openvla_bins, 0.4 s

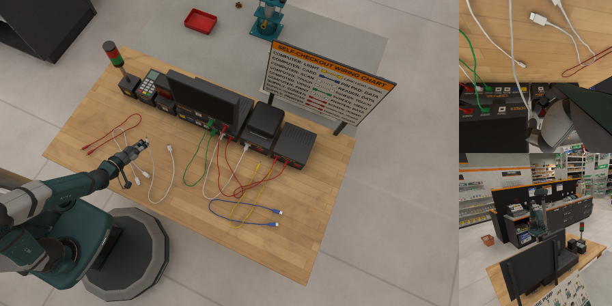R -322 -47 1133, 81 -58 1, -23 -30 92, 4, tips 18 32 107, 20 58 108, 6 45 63. Base. Camera 2088, 0 -35 -94

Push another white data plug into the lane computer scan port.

120 136 164 78 99 132 0 128 128 128 128 128 128 128 128 128 128 128 128
